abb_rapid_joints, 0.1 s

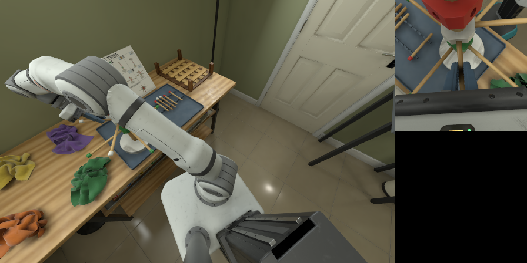R joints -40 43 67 -13 99 -24, 516 320 211, -22 -48 -85, -91 41 0, 9. Torso joints 505. Base. Camera -14 117 673, 48 -26 -84, -47 -88 0
MoveAbsJ [-40.3,43.1,66.8,-13.3,99.3,-24.5], vmax, fine, tool0;
g_MoveTo 9.2;
Set_torso [505.0];
Set_base [0.0,0.0,0.0];

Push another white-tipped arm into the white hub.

MoveAbsJ [-40.3,42.8,67.3,-13.3,99.1,-24.5], vmax, fine, tool0;
g_MoveTo 6.6;
Set_base [0.1,0.0,0.0];
